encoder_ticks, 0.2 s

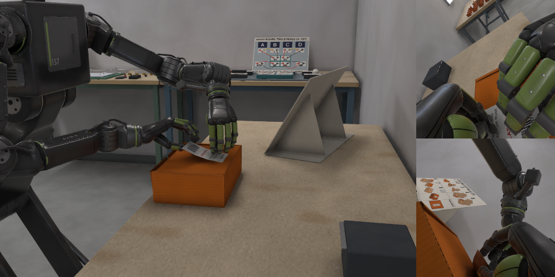R joints 21 34 -65 114 -50 -34 62, 455 -3 108, 76 23 -61, 39 59 71, 14, tips 12 45 122, 22 74 126, 5 76 124, -13 73 122, -27 69 109. L joints 59 23 -65 79 78 -57 -28, 533 -3 105, 3 -8 -100, -31 95 -9, 0, tips 15 -59 118, 22 -46 123, 5 -48 124, -13 -51 122, -27 -53 109. Torso joints 463. Base. Camera 808 -1113 434, -25 93 -25, 97 25 -2
2283,2440,1309,3350,1484,1663,2757,14,12,45,122,22,74,126,5,76,124,-13,73,122,-27,69,109,2719,2306,1310,2950,2935,1399,1729,0,15,-59,118,22,-46,123,5,-48,124,-13,-51,122,-27,-53,109,463,0,0,2048

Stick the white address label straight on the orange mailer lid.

2284,2441,1309,3352,1487,1662,2755,14,13,45,122,22,74,126,5,76,124,-13,73,122,-28,69,109,2720,2309,1295,2944,2942,1417,1723,0,20,-76,106,19,-32,116,5,-40,120,-13,-51,121,-27,-53,109,463,0,0,2048
